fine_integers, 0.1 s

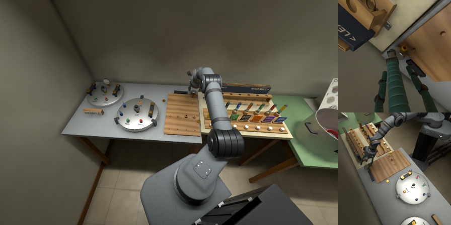R 678 -475 82, 43 -34 -84, -68 50 -54, 77. Base. Head -28 51. Camera 7 133 832, 55 -29 -78, -47 -88 0
67819,-47521,8178,-12583,25022,-7511,7711,0,0,0,-4895,8926

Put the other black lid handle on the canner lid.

67927,-47529,7811,-12598,24921,-7594,7714,3,-1,-1,-4892,8925
